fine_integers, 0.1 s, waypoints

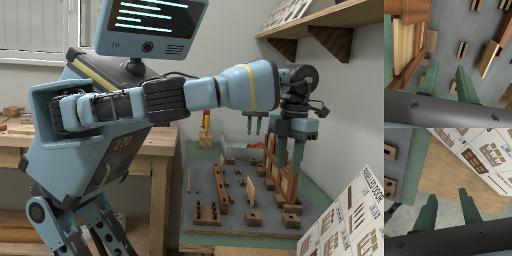R 646 -177 271, 0 0 -100, 82 -57 0, 35. L 441 496 214, 1 0 -100, -94 -35 -1, 27. Base. Camera 700 -1040 504, -33 93 -18, 94 35 6
64584,-17746,27082,27843,14495,-9,3532,44123,49644,21440,-25726,17908,-59,2700,0,0,0

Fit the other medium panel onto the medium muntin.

64573,-17765,27042,27833,14492,-30,3599,41603,48858,20065,-25792,18017,-2,2700,24,7,4
